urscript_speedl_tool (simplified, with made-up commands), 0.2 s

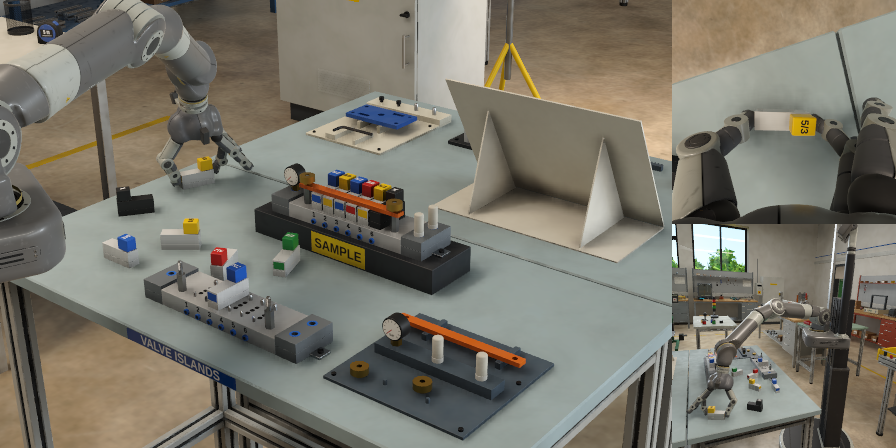R -322 904 2256, -7 95 32, 88 -9 46, 68, tips 0 -49 176, 30 108 170, 0 43 177, -30 108 170. Base. Camera 938, -1 42 91, 100 2 0

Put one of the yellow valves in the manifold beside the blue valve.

speedl(in_tool([0.002, 0.001, -0.005, 0.00, 0.00, 0.00]), a=5)
rq_move(166)
set_thumb([0.000, 0.000, 0.000])
set_index([0.000, -0.006, 0.006])
set_middle([0.000, 0.000, 0.000])
set_ring([0.000, -0.006, 0.006])
set_base([0.000, 0.000, 0.00])
